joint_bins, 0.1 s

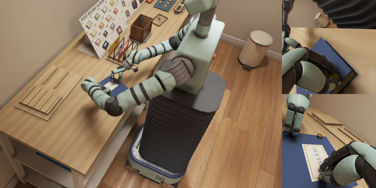R joints 25 17 -52 92 34 -49 51, 402 62 38, -5 40 -91, 88 45 15, 2, tips 13 32 104, 20 46 106, 5 46 105. L joints 46 52 -68 82 -91 71 70, 397 205 37, 0 0 -100, 36 93 0, 8, tips 16 -28 105, 21 -50 105, 5 -48 105. Torso joints 341. Base. Camera -69 1115 1322, 17 -62 -76, -91 -40 11

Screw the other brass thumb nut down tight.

128 128 128 128 128 128 128 19 128 128 128 128 128 128 129 128 129 128 128 128 128 128 128 128 0 129 132 131 129 125 129 128 128 129 128 128 128 128
